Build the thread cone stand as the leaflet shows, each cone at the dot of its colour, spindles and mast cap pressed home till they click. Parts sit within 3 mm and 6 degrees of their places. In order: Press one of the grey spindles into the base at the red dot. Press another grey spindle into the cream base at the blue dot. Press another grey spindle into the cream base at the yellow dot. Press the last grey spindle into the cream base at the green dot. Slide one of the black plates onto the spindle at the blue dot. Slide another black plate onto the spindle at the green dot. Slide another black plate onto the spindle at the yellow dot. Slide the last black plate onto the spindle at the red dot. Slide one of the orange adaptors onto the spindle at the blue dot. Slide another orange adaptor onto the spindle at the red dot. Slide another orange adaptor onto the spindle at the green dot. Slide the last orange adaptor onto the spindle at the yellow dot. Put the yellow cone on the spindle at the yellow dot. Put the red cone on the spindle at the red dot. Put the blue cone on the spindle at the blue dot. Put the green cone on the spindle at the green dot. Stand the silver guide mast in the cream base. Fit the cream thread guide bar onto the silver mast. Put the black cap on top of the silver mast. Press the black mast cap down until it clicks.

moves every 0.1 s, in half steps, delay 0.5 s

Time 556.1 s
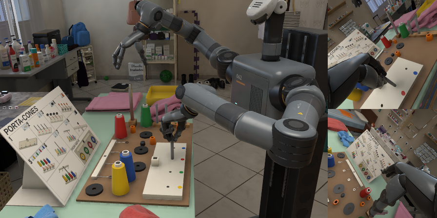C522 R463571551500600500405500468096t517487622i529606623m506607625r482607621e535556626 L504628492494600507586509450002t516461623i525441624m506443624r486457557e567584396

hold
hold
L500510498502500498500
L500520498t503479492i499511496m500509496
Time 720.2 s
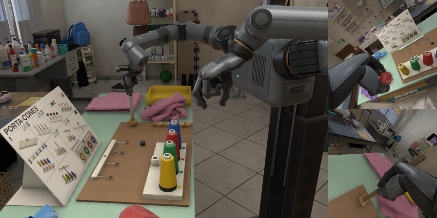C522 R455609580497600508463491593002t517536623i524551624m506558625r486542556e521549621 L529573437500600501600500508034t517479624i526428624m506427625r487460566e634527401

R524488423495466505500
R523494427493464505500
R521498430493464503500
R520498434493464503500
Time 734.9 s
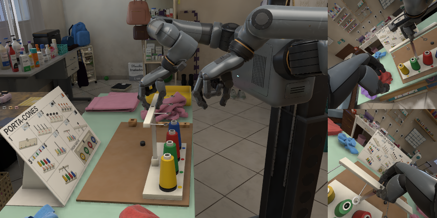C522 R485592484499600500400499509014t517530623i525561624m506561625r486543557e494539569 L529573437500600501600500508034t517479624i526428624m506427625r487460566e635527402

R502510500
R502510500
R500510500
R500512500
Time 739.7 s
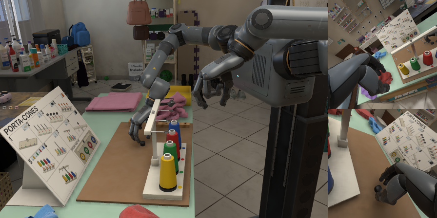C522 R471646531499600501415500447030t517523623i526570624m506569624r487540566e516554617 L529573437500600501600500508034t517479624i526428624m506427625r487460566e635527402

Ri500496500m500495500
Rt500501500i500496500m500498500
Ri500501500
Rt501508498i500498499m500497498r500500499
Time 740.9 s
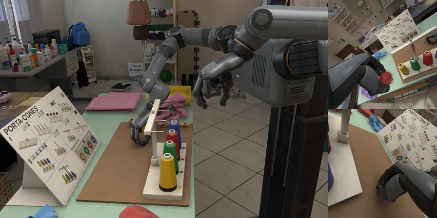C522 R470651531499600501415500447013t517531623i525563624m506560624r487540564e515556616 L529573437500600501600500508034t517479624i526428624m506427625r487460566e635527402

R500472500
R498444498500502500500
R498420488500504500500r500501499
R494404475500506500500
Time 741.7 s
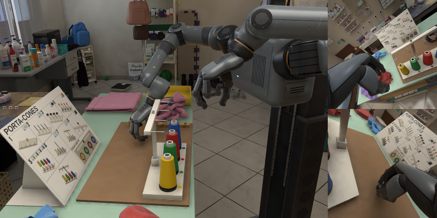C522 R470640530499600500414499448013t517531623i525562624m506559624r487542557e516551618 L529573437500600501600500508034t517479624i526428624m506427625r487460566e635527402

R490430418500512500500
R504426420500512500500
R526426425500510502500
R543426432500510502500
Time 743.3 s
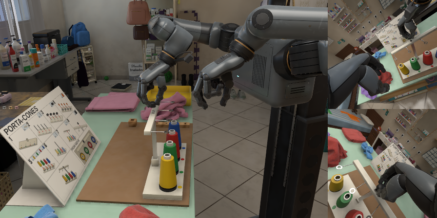C522 R485589484499600500405499470013t517531623i525562624m506559624r487542557e496539580 L529573437500600501600500508034t517479624i526428624m506427625r487460566e635527401

hold
R500502500498500500500
R502506500496500499500
R502510500
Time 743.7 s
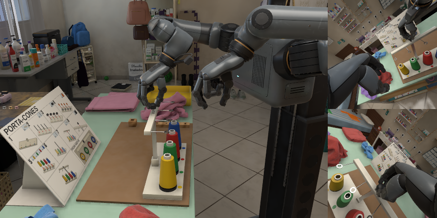C522 R485590484500600500405500470013t517531623i525562624m506559624r487542557e496540580 L529573437500600501600500508034t517479624i526428624m506427625r487460566e635527401

R500510500
R500510500
R500512500
R502512500
R502510500
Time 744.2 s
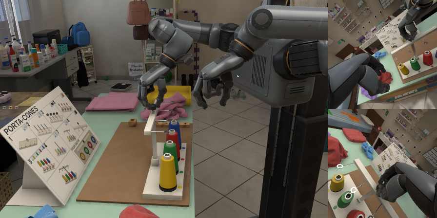C522 R485591484500600498405499470013t517531623i525562624m506559624r487542557e496540581 L529573437500600501600500508034t517479624i526428624m506427625r487460566e635527402

R500510500
Rt501517494m500492497r500501499
hold
hold
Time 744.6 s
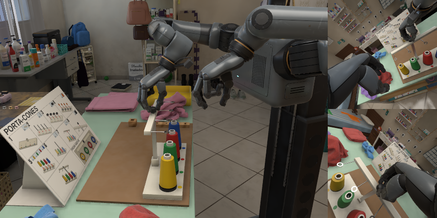C522 R485594484500600498405499470013t517531623i525562624m506559624r487542557e496541581 L529573437500600501600500508034t517479624i526428624m506427625r487460566e635527402

R498500500
hold
hold
hold
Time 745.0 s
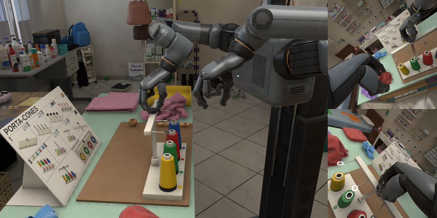C522 R486595484500600498405499470013t517531623i525562624m506559624r486543556e495542581 L529573437500600501600500508034t517479624i526428624m506427625r487460566e635527402

R500500500
hold
hold
hold
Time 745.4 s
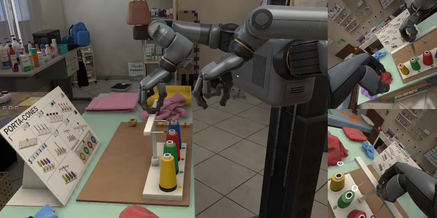C522 R485594484500600498405499470013t516531623i525562624m506560624r486543556e495542581 L529573437500600501600500508034t517479624i526428624m506427625r487460566e635527402

Rt501515495i499491497m500492497
R500502500t501507498i500496499m500496499
R502504500t500499500i500501500m500501500
hold
R500504502t500499500i500502500m500502500
Rt500499500i500502500m500502500
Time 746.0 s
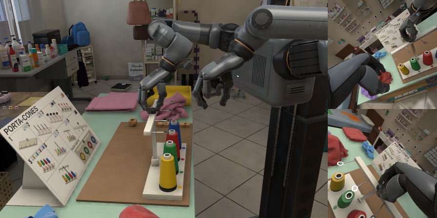C522 R485594484500600498405499470013t516531623i525562624m506560624r486543556e495542581 L529573437500600501600500508034t517479624i526428624m506427625r487460566e635527402

Rt500497500i500503500m500503500
hold
Rt500499500i500501500m500504500r500499503
Rm500504500r500498506
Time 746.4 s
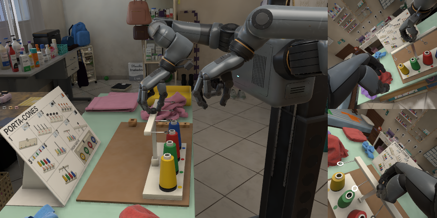C522 R485595484500600498405499470017t516529623i525564624m506561625r486543556e495542581 L529573437500600501600500508034t517479624i526428624m506427625r487460566e635527402

Rt501500500i500501500r500497506
Rr500498506
Rt500499500r500499505
R500492500
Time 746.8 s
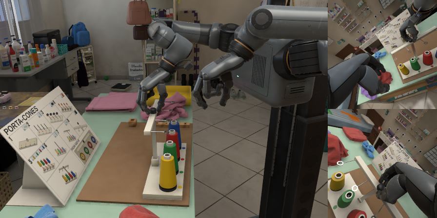C522 R485595484500600498405499470022t516527623i525567624m506565625r486543557e496542581 L529573437500600501600500508034t517479624i526428624m506427625r487460566e635527402

R500482500
R500476500
R502474498
R500482498
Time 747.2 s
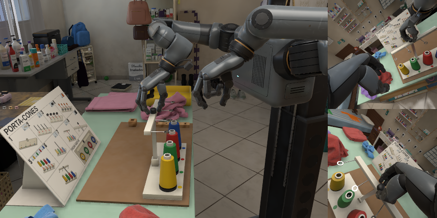C522 R485595484500600498405499470024t517527623i525568624m506568625r487540564e496542581 L529573437500600501600500508034t517479624i526428624m506427625r487460566e635527402

hold
R500500500
hold
Rm500499500
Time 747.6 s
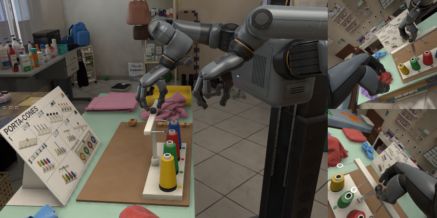C522 R485590484500600498405499470025t517526623i525568624m506568625r487540566e496540581 L529573437500600501600500508034t517479624i526428624m506427625r487460566e635527402

Rt500504500i500496500m500495500
hold
Ri500496500m500495500
Rt500503500i500496500m500495500
Ri500496500m500495500
Rt500503501i500496500m500495500
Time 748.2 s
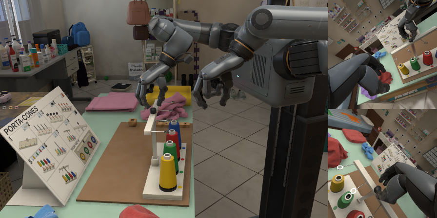C522 R485590484500600498405499470024t517526623i525568624m506567625r487540566e496540581 L529573437500600501600500508034t517479624i526428624m506427625r487460566e635527402

Rt500503501i500496500m500497500
Rt500504500i500496500
Ri500499500m500499499
Rt501512496i500495498m500495497r500500499
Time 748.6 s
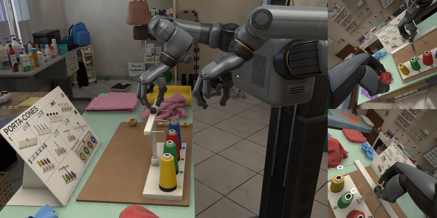C522 R485590484500600498405499470014t517531623i525562624m506560625r487540566e496540581 L529573437500600501600500508034t517479624i526428624m506427625r487460566e635527402

Rt500501500i500499500m500499500r500500501
Rt501507498i500496499m500497499r500500499
Rt502513495i499493498m500494498r500500497
Rt500497501i500502501m500503501r500500501
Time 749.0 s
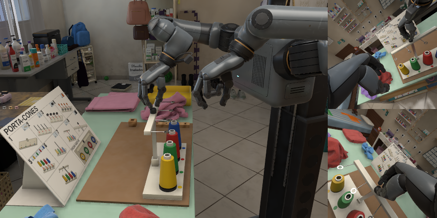C522 R485590484500600498405499470007t517534624i524558625m506557625r487540566e496540581 L529573437500600501600500508034t517479624i526428624m506427625r487460566e635527402

Rr500500502
hold
R500504500
R500510500
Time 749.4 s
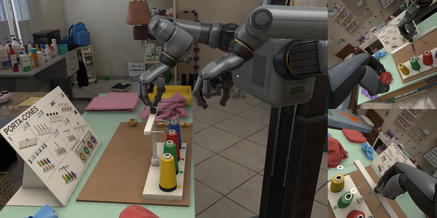C522 R485590484500600498405499470000t517541622i524554624m506553623r487540566e496540581 L529573437500600501600500508034t517479624i526428624m506427625r487460566e635527402

R500518500
R500524500
R502530502
R502536502m500499500
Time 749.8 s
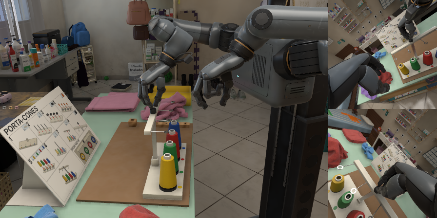C522 R485590484500600498405499470002t517538623i524557625m506557624r487540567e496540581 L529573437500600501600500508034t517479624i526428624m506427625r487460566e635527402

R500538502t499499501m500498500
R498538502t499500500i500497499m500497499
Rt500503499i500495498m500495498r500500498
hold
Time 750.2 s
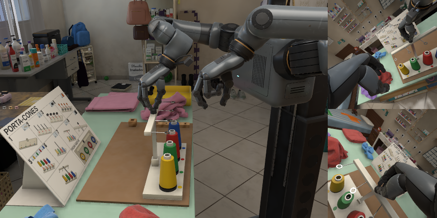C522 R485592483499600498405498470003t517538623i524557625m506558625r487540567e496541581 L530573437500600501600500508034t517479624i526428624m506427625r487460566e635527401

Rm500496498r500500498
R498524502t500501500i500498500m500498499r500500501
R498508502t500500501i500500501m500500501
R493484503t500499500i500501500m500501500
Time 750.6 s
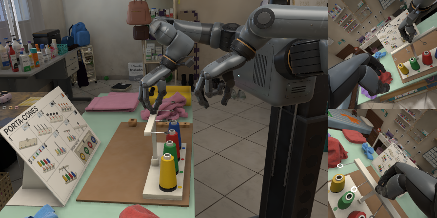C522 R486592483498600497405498470003t517539622i525558625m506559626r487540567e496541581 L530572438499600501600500508034t517479624i526428624m506427625r487460566e635527402

R493456507t500498500i500502500m500502500
R478438523500496500500t500496500i500504499m500504499
R460438549500492500500t500489501i501509499m500509499
R443450568500490500500t500488501i501510499m500509499
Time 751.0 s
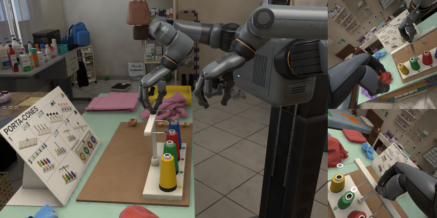C522 R486592484499600498405498470004t517539622i525559625m506560625r487540566e496541581 L530573438500600501600500508034t517479624i526428624m506427625r487460566e635527402

R433464579500488500500t500490501i501507500m500506500
R440470586500486500500
R459468595502486500500
R491466600502486500500
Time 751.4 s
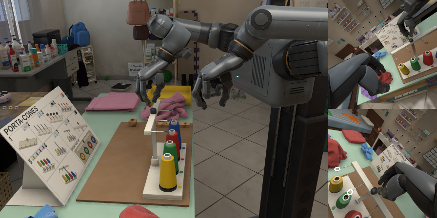C522 R483585486500600498405500469008t517537622i525561625m506562625r487540566e497538584 L529573437500600501600500508034t517479624i526428624m506427625r487460566e635527401

R521468600500486500500
R538476599500486500500
R542484593502488500500
R534500570502492498500
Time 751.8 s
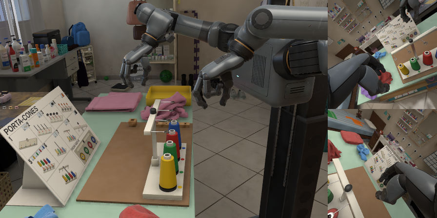C522 R470576502500600498408499460029t517525623i526570624m506570625r487540566e505536601 L529573437500600501600500508034t517479624i526428624m506427625r487460566e635527402

R522518542500496498500
R509524520500498498500
R503516507
R500506500
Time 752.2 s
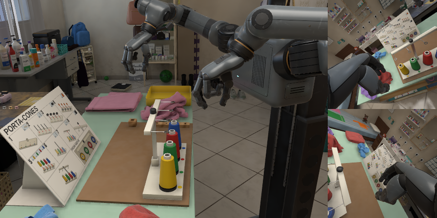C522 R473569524499600499413499451029t517524623i526570624m506570625r487540566e524532620 L529573437500600501600500508034t517479624i526428624m506427625r487460566e635527402

R500502500
hold
hold
hold
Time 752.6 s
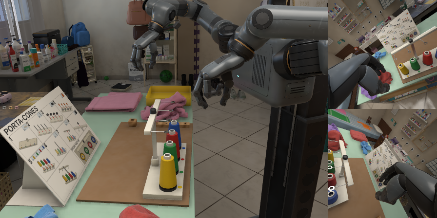C522 R478571535499600500415499447029t517524623i526570624m506570625r487540566e540528628 L529573437500600501600500508034t517479624i526428624m506427625r487460566e635527401

hold
hold
hold
hold
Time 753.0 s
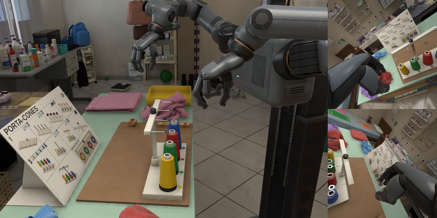C522 R478572535500600500415499447029t517524623i526570624m506570625r487540566e540528628 L529573437500600501600500508034t517479624i526428624m506427625r487460566e635527402

hold
hold
hold
hold
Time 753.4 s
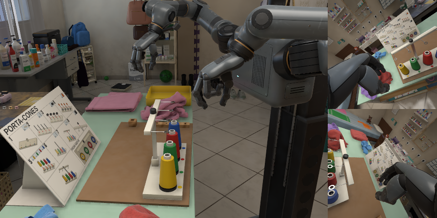C522 R478572535500600500415500447029t517524623i526570624m506570625r487540566e539528628 L529573437500600501600500508034t517479624i526428624m506427625r487460566e635527402

hold
hold
hold
hold
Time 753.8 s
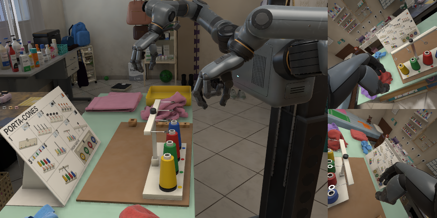C522 R478572535500600500415500447029t517524623i526570624m506570625r487540566e539528628 L529573437500600501600500508034t517479624i526428624m506427625r487460566e635527402

done
